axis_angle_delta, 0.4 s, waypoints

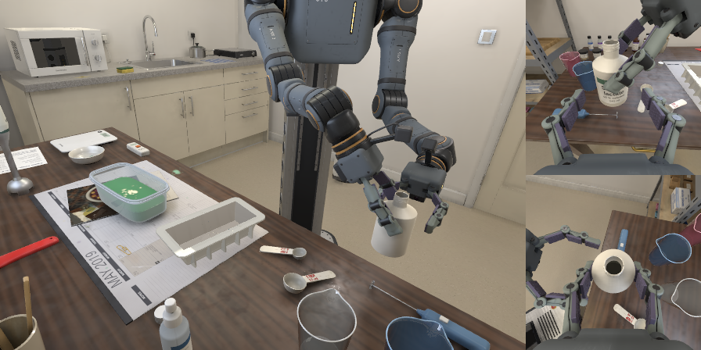R 695 20 183, 36 55 -76, 83 -55 0, 62. L 663 47 160, 71 -64 -28, -67 -75 0, 92. Camera 1157 -243 501, -89 4 -45, 3 100 2

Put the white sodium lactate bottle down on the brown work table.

right position: 0.0 -3.6 -0.8; rotation: 0.11 -0.97 -0.19 0.3; gripper: 5.3
left position: -4.1 3.7 1.6; rotation: -0.37 -0.63 0.68 0.4
